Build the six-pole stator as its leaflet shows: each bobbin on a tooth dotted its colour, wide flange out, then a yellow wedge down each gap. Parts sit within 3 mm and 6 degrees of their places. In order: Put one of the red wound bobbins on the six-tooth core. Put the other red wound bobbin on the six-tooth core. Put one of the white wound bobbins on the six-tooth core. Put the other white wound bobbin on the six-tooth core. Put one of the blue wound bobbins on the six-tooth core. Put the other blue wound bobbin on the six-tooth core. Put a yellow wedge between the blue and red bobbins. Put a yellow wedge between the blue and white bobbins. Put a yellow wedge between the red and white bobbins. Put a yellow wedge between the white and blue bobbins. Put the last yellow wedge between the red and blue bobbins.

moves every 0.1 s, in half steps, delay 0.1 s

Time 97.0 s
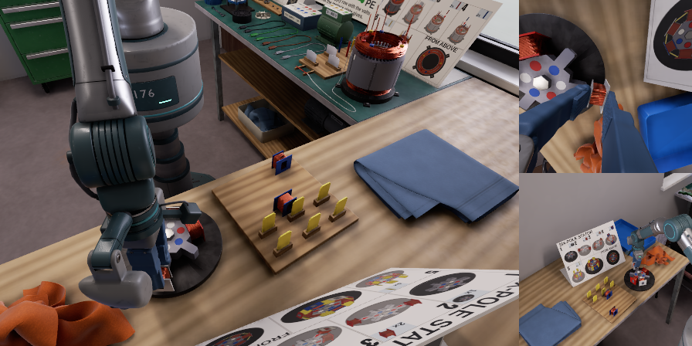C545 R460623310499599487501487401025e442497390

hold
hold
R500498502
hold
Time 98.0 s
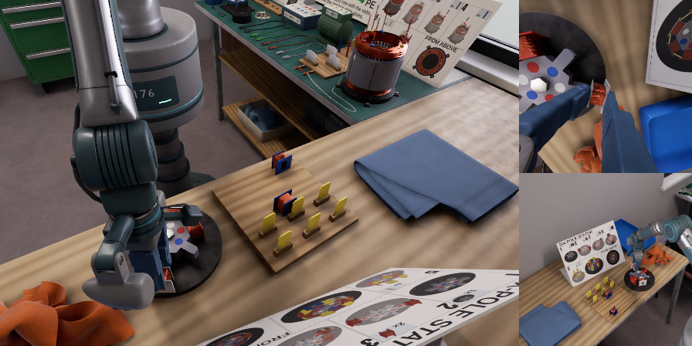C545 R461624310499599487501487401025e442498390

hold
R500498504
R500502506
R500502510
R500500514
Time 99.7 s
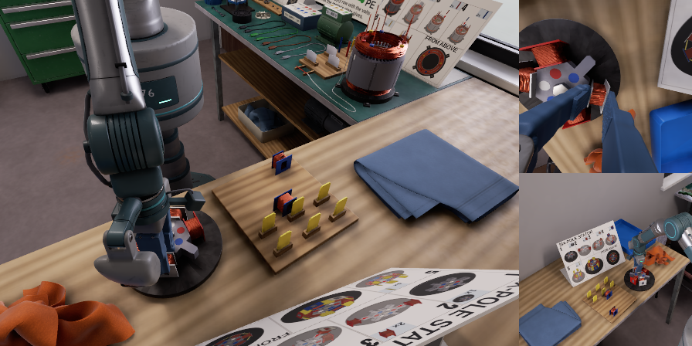C545 R461625318499599487501487401025e443493392

R502496510
R502496508
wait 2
R500496504
hold
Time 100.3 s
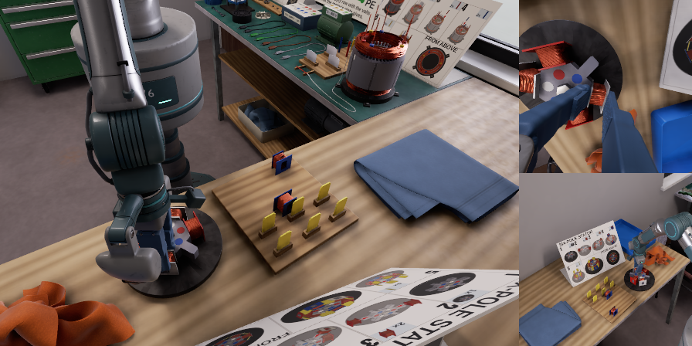C545 R461625319499599486501486401025e443492393

hold
R502496504500500500510
R502496504500500500505
hold
R500498506502500500500
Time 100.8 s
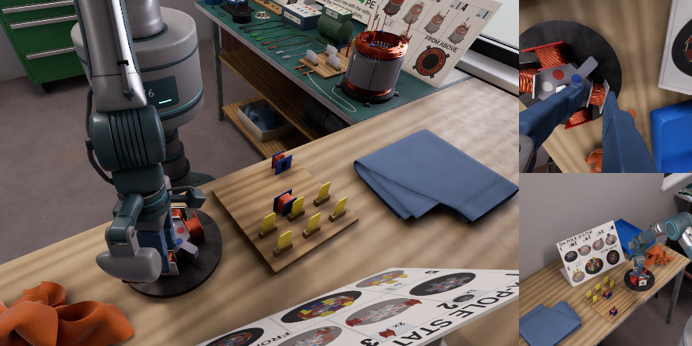C545 R461625319499599486502486401033e443492393

hold
hold
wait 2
R500478502
R500456502
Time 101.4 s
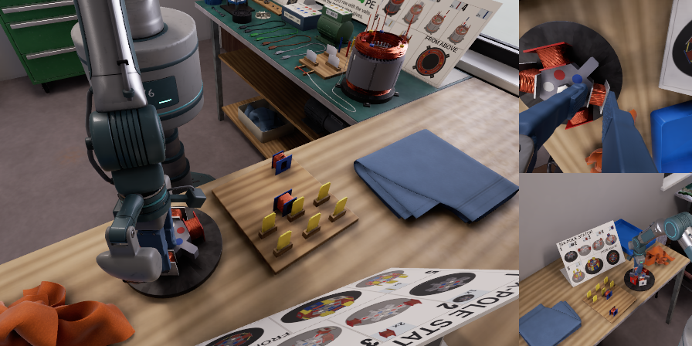C545 R461625319499599487502487401030e443493393

R504446508
R512456518500496500500
R529466535500492500500
R547474553500490500500
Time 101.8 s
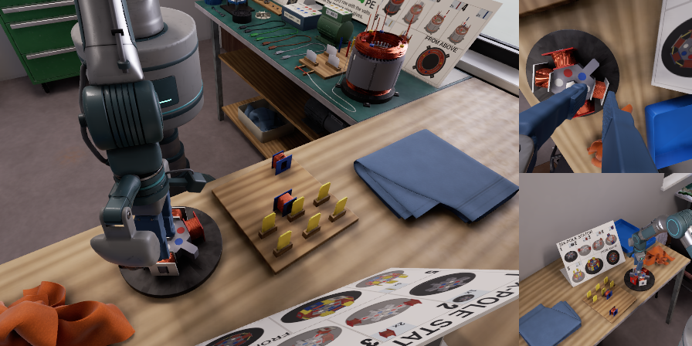C545 R462616320499599487503487401030e443487396

R563484575500484500500
R571492587502480500500
R574496589502476500500
R574498591502476500500
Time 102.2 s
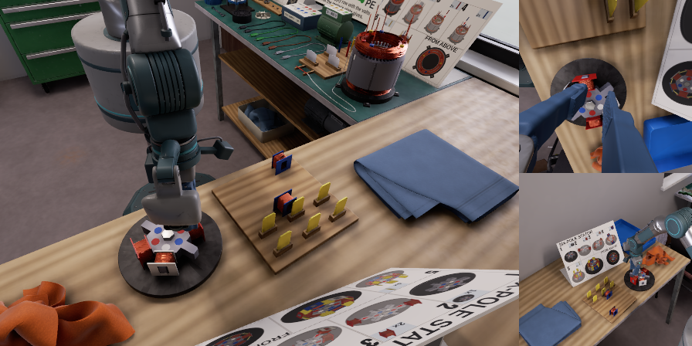C545 R474613334501599487513487402030e449479404

R575498591502474500500
R576498591502472498500
R574498591501472498500
R573498590501474498500
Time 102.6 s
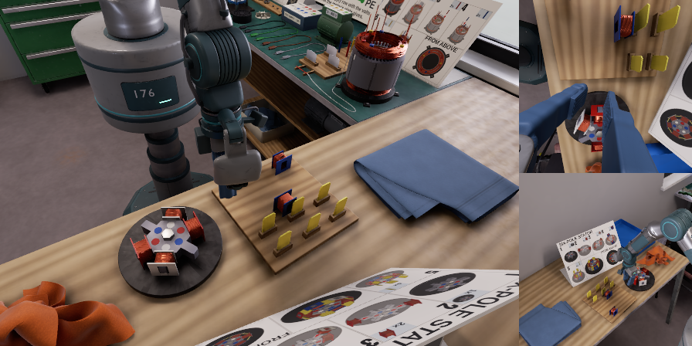C545 R490613352503599487532487406030e458475413

R574496591503474499500
R574498590503476499500
R572500588503478499500
R569506585503480499500
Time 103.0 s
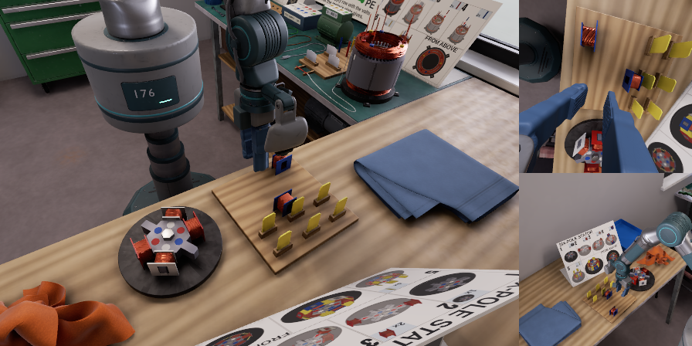C545 R506613371505599488549487414030e466472422

R558512570501486498500
R542516552501490498500
R523518530
R510518514
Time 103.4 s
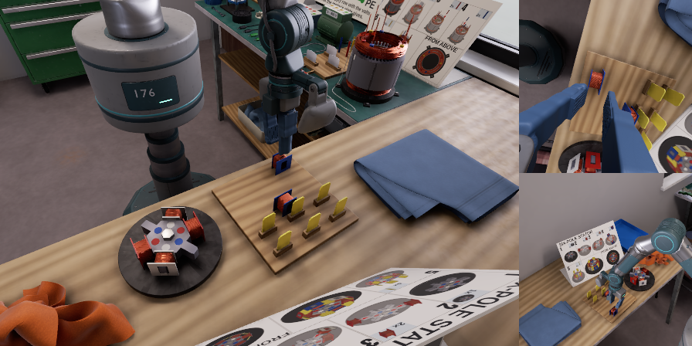C545 R519616386506599489558488419030e474473429

R499512504
R499504502
R497500500
hold
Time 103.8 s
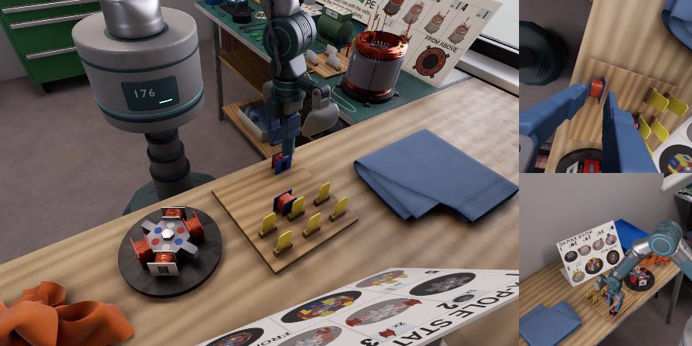C545 R520619387506599490558488420030e476475429

hold
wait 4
R496498499
hold
hold
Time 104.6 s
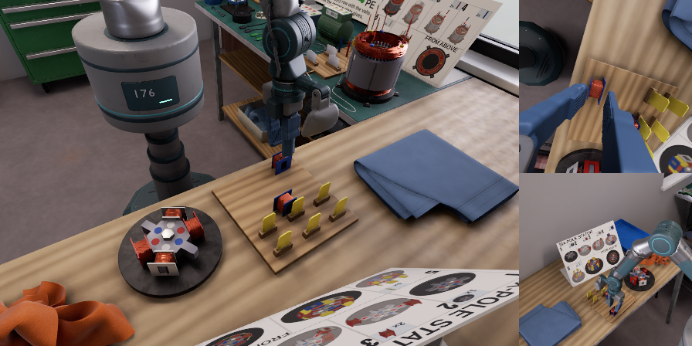C545 R520619387507599490558488420030e476475428

hold
R499514502
R497530500
R497532500
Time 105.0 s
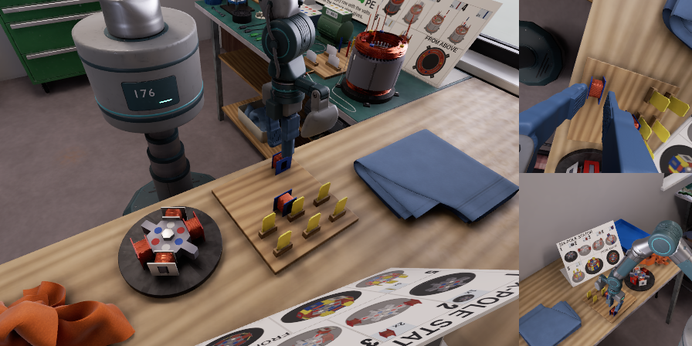C545 R520620387507599490558488420030e477476428

R497520500
R495510504
R494504505
hold
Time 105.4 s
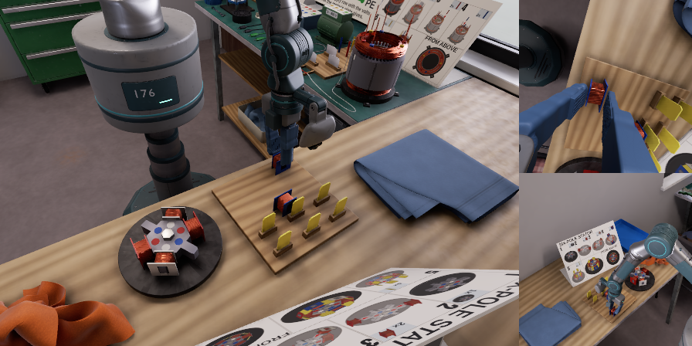C545 R520626387507599490558488420030e479479426

hold
R499498502
hold
R499496502501500498489
hold
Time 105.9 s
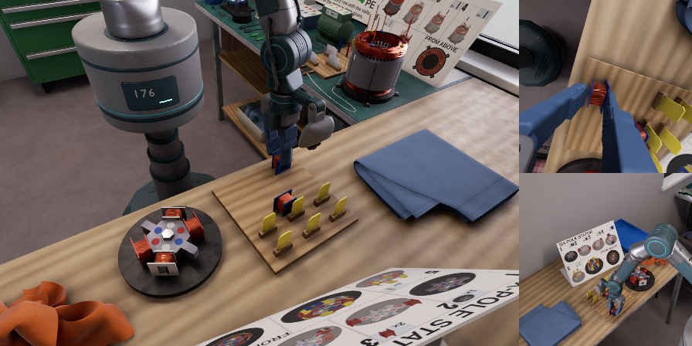C545 R519626387507599490558488420030e479479426

hold
R497498500
hold
R497498500500500500493
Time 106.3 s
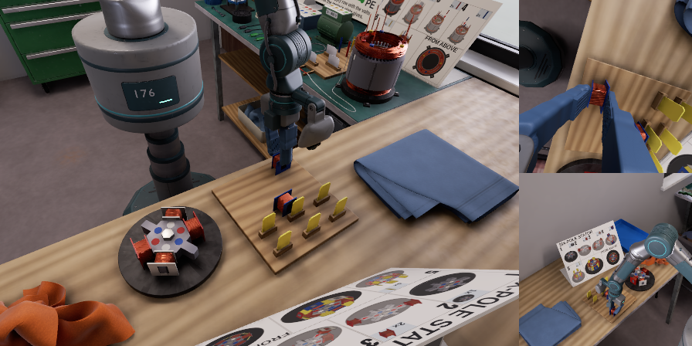C545 R519626387507599491558488420025e479479426

R497498500500500500504
hold
hold
hold
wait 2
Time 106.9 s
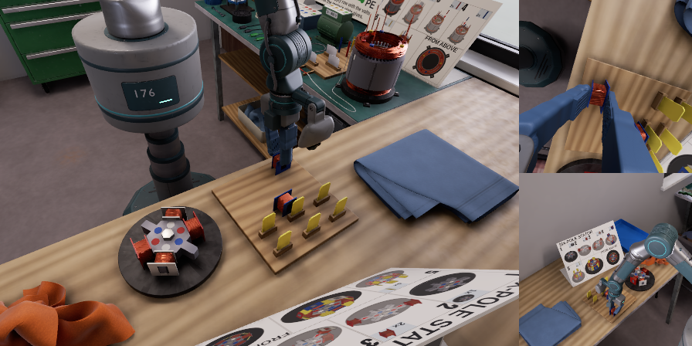C545 R519626387507599491558488420025e479479426

hold
hold
R497472500
R497446500
R497424500
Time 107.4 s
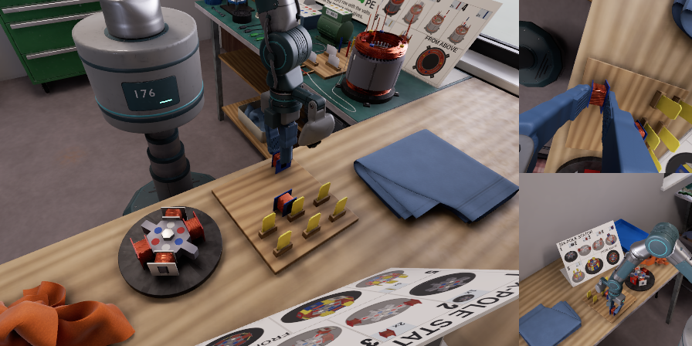C545 R519623387507599491558488420025e478478426

R494424498500498500500
R489434485500496500500
R479450467500494500500
R466468442500490500500
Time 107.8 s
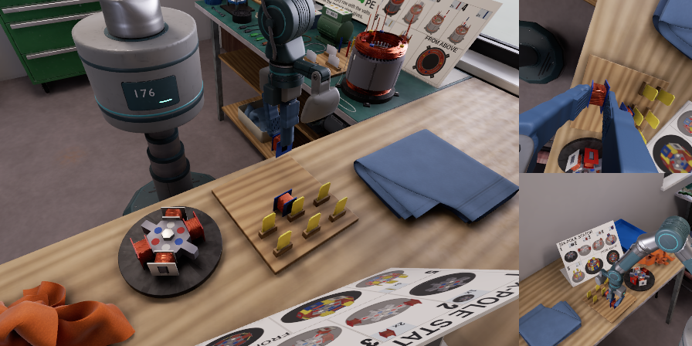C545 R518609385508599491560488421025e471469431

R453482423500486500500
R445492409500484500500
R440498404500482500500
R441500401497480500500
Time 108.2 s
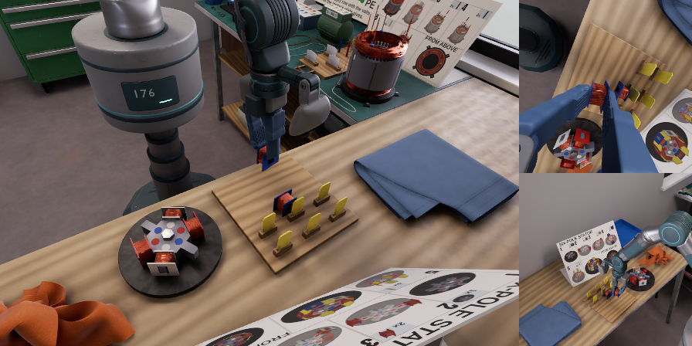C545 R508606369508599492568488427025e464469424

R441498400497478500500
R440498402497478500500
R440500401499480498500
R441502401500480500500
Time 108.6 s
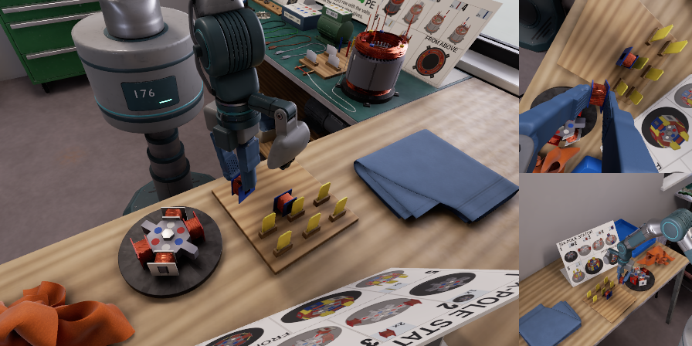C545 R496606348510599493578488439025e457474413

R443502403498482501500
R448508414497486499500
R456518428497490499500
R469530453498492501500
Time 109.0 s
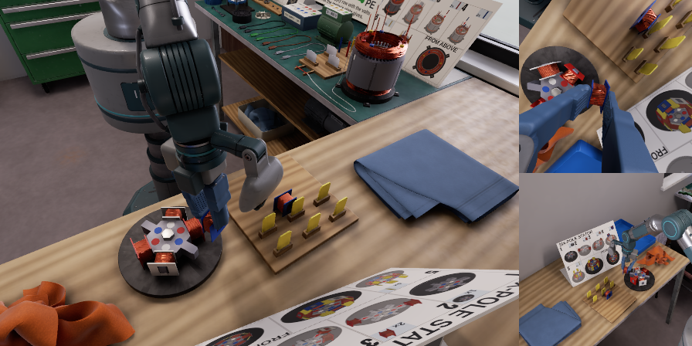C545 R485608328511599494585488449025e451482402

R483540475498494501500
R495550491
R499554498
R499544503
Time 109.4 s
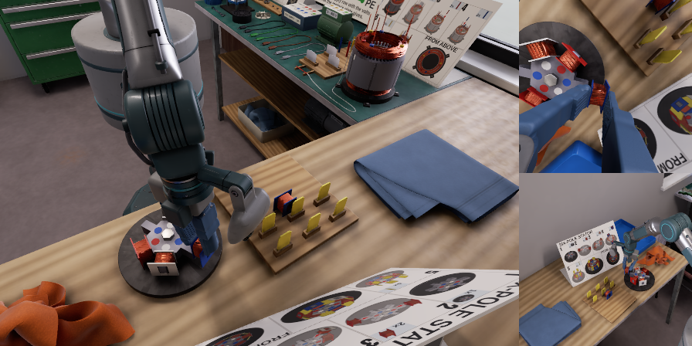C545 R482618323511599495587488452025e449491396

R499528503
R499512503
R499506503
hold
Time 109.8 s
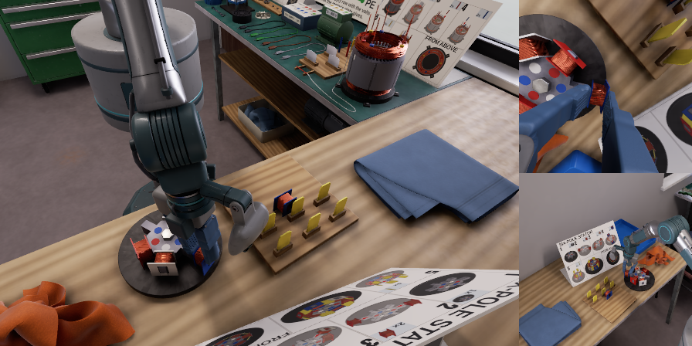C545 R482624323511599494587488452025e450495394

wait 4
R501496502
hold
hold
hold
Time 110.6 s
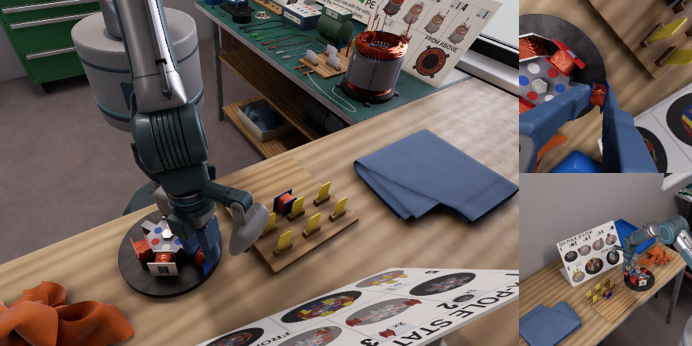C545 R482624323511599494587488452025e450495393

R496498502
R494500501
R490502503
R491502505
R490498508
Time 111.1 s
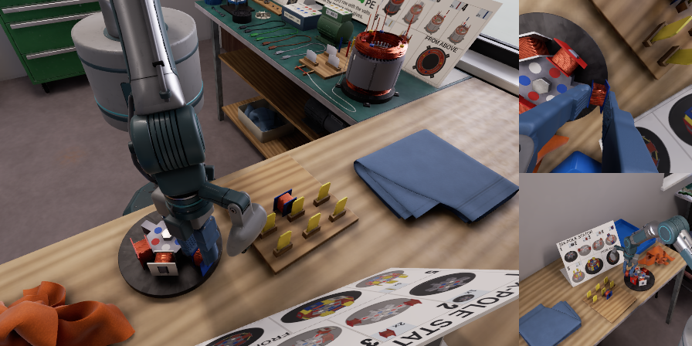C545 R481625323511599494587488452025e450496393

R489498509
R489498509
R488496507
R489496509
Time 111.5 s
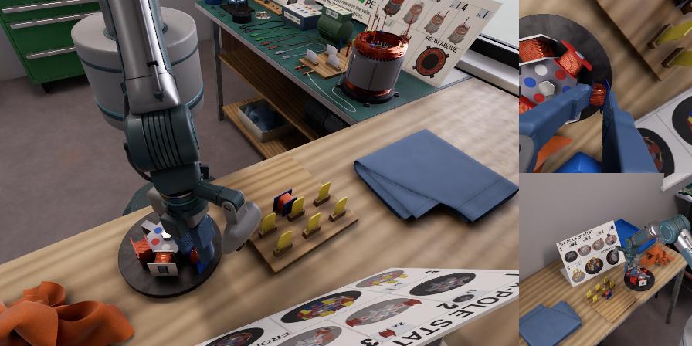C545 R479625324511599494587487452025e449495393

R487496509
R489496509
R489496509
R489496509
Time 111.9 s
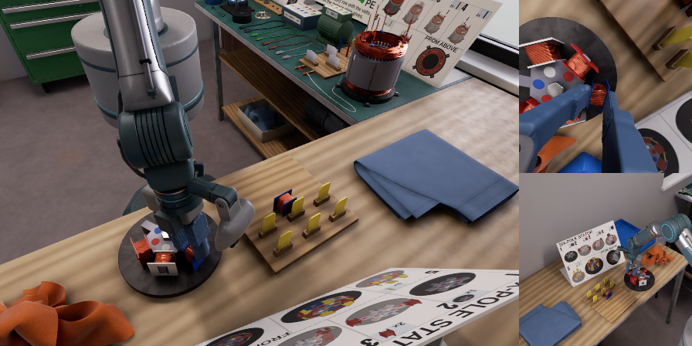C545 R477625326511599494587487452025e448493394

R489496509
R490496508
R492496507
R494496506
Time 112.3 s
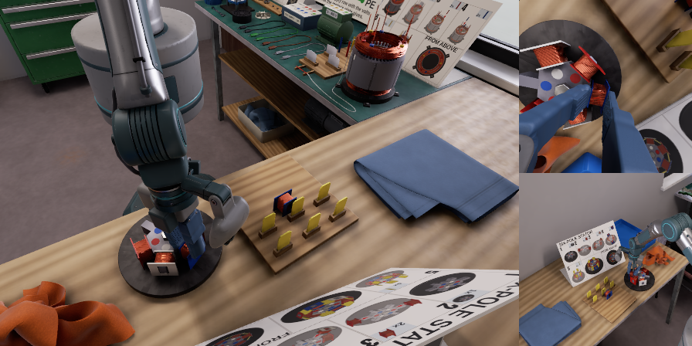C545 R475625327511599494587487452025e447492394

R494496506
hold
R499496503
hold
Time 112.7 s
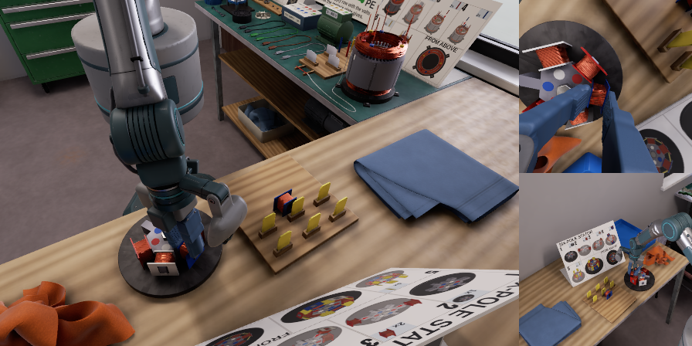C545 R474625327511599494587487452025e446492394

hold
R499496503500500500510
R499496503500500500505
hold
hold
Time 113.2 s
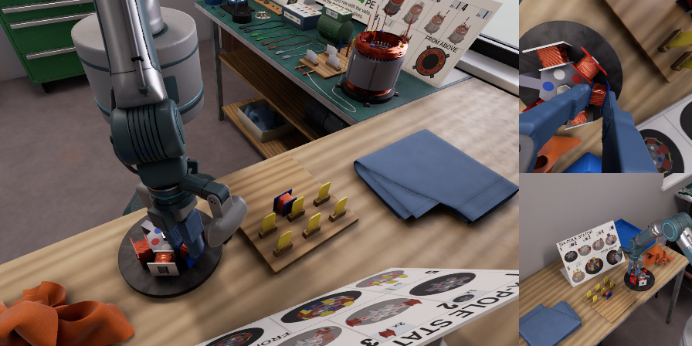C545 R474625327511599494587487452033e446492394

hold
R498498501
hold
hold
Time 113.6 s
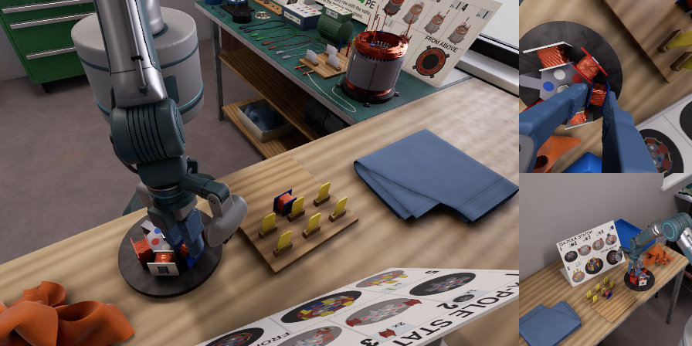C545 R474625327511599494587488452030e446492394

hold
hold
R501474502500500500523
R502452504
R508442507500494500500
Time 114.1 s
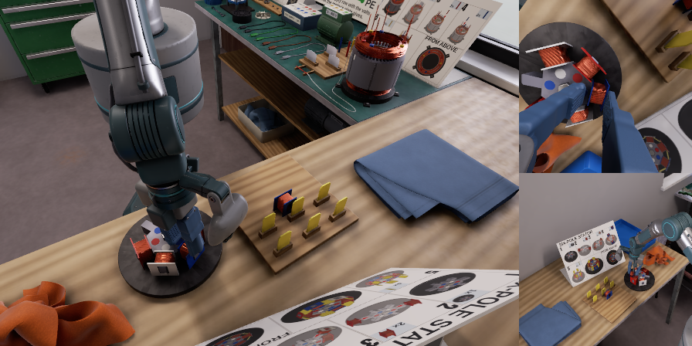C545 R474622327511599494587488452042e446491395

R517452518501488502500
R539464534501476502500
R558474554502462504500
R577484571502446505500
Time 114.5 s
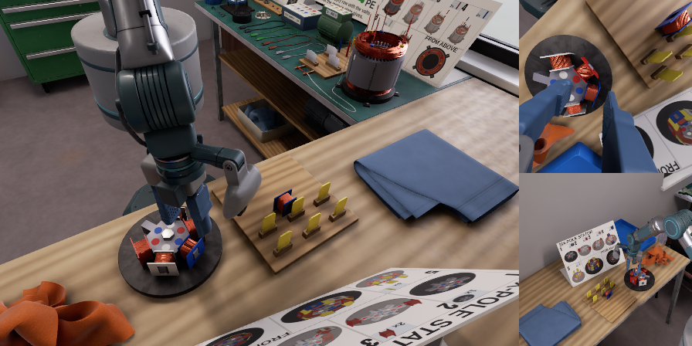C545 R480614332511599496592489463053e448484399

R588492582501432508500
R592498585500426508500
R590498584501424508500
R591498582500426508500
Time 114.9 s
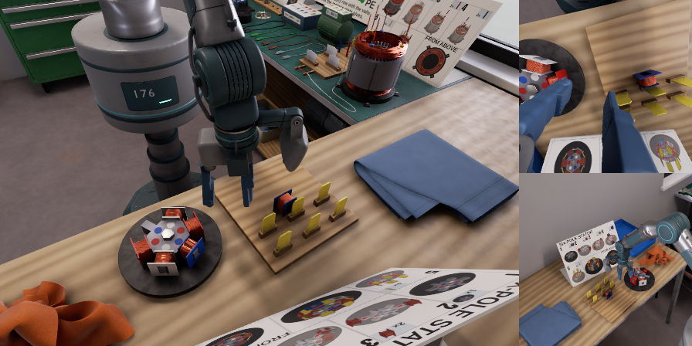C545 R498613348505600500599495511053e458482407

R587502579499434508500
R576506571499450504500
R560510556499464502500
R538514535500480500500
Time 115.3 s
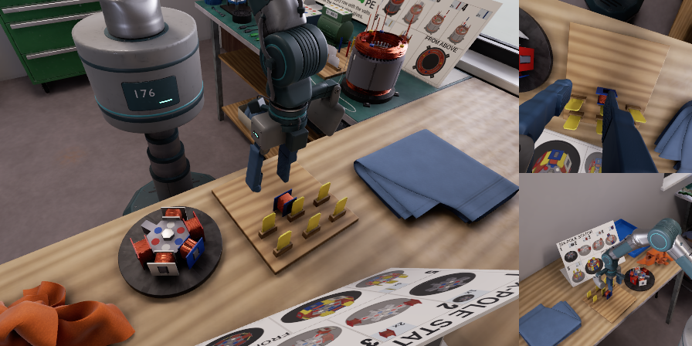C545 R516614363500600500586500552053e471482415

R519514519500492500500
R504510508
R500504503
R499500502
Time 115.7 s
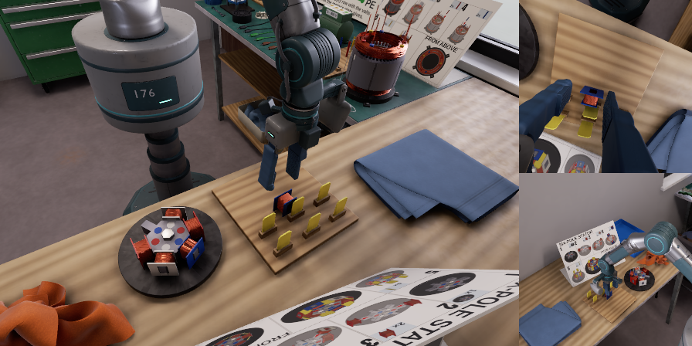C545 R520617367499600500582501557053e475484417

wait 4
R497496500
R496496499
hold
hold
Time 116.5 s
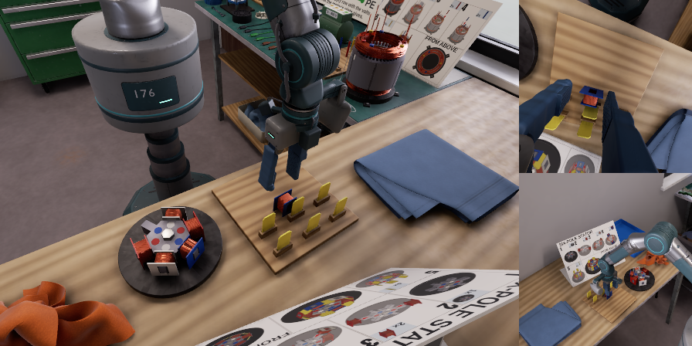C545 R520617367500600500582500557053e475484417

hold
R499518502
R499538502
R499550502
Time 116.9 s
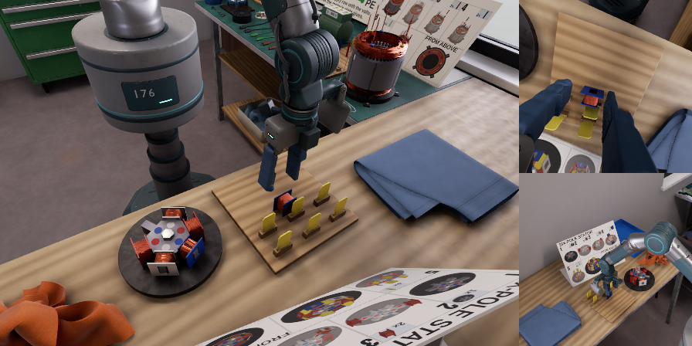C545 R520618366500600500582500557053e475485416

R499546502
R499534502
R497522500
R496510499
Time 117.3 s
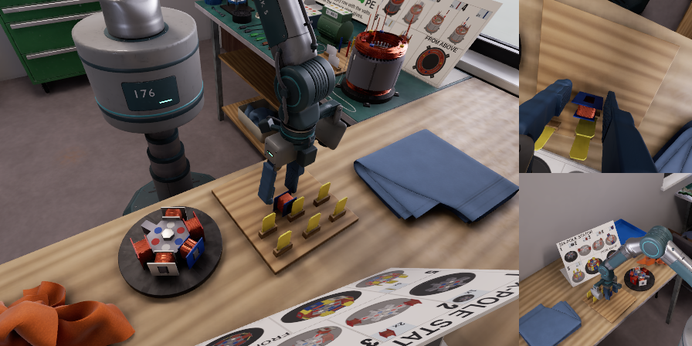C545 R520628366499600500582500557053e478491413

R494504498
hold
hold
R497498500
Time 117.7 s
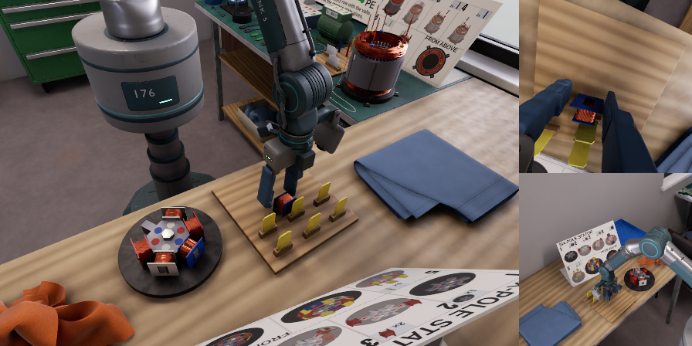C545 R520630366500600500582500557053e478493413

hold
R497498500500500500486
hold
hold
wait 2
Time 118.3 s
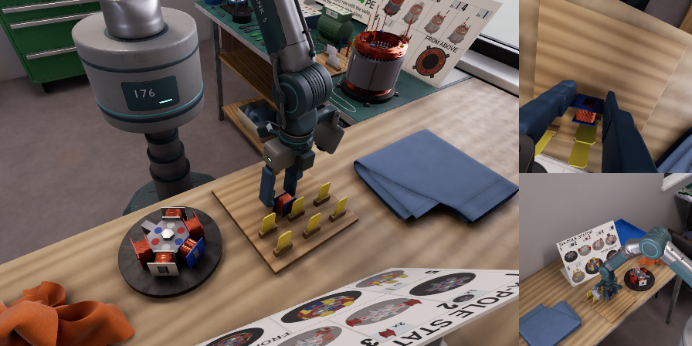C545 R520630366500600500582500557047e478493413

hold
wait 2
R499470502
R498440503
R496416502
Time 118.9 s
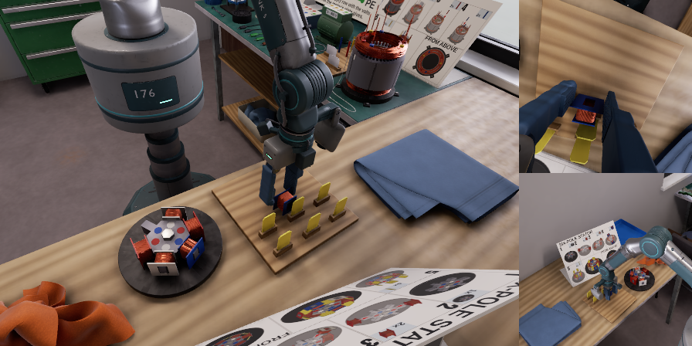C545 R520627366500600500582500557047e478492413

R492414501500498500500
R481426496500496500500
R462444495502494501500
R431466490502492501500
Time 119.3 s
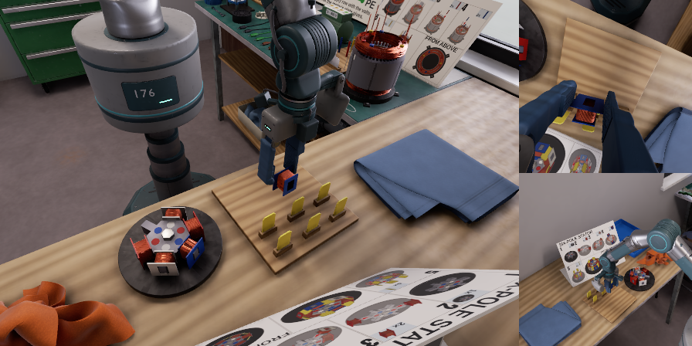C545 R517611366500600500581500559047e473481418

R405482484500488500500
R386494481500484500500
R380500480500482500500
R377504481500480500500
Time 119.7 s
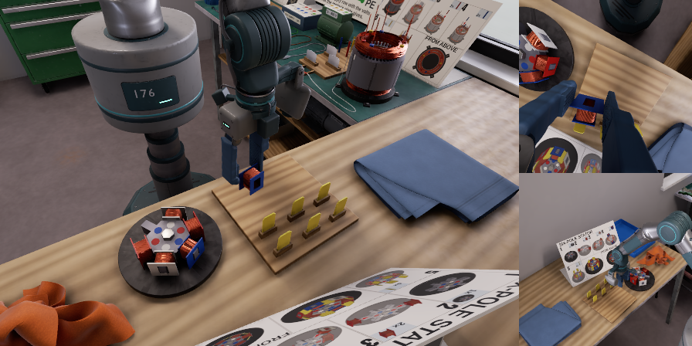C545 R498608362501600500575499566047e462474417

R376504481499478501500
R375502481499478501500
R376504481500480503500
R378506480500480503500
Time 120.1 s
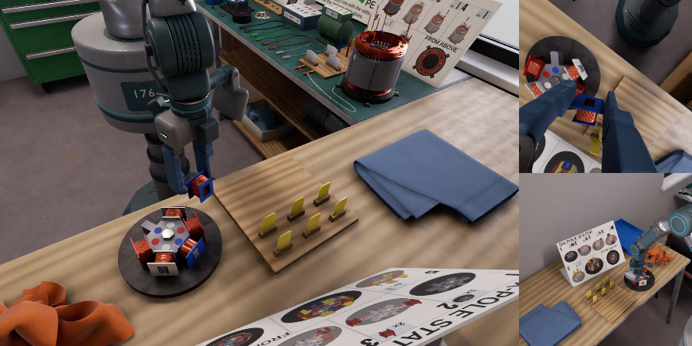C545 R472609358501600500564499577047e449470413

R380506481500482503500
R387510481498484501500
R399518484498486501500
R429530489499490503500
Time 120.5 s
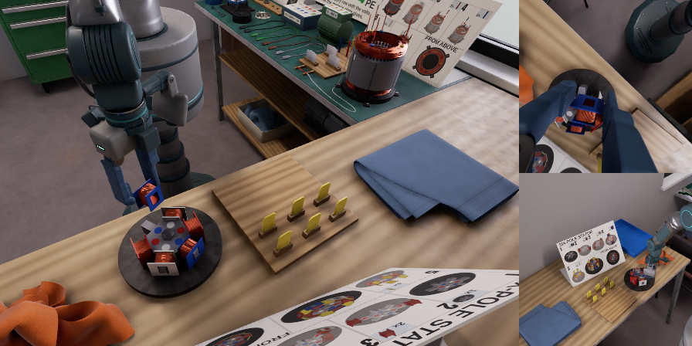C545 R448612354501600501553499585047e436469409

R459540494499494503500
R483554498
R496558500
R501548502
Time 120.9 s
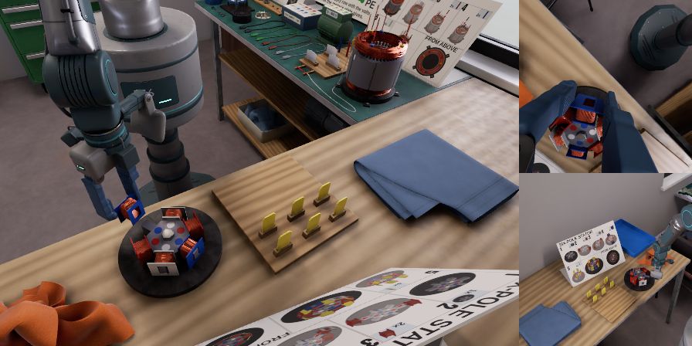C545 R440622353500600501550499587047e431474403

R502530503
R501514502
R501504502
R501500502
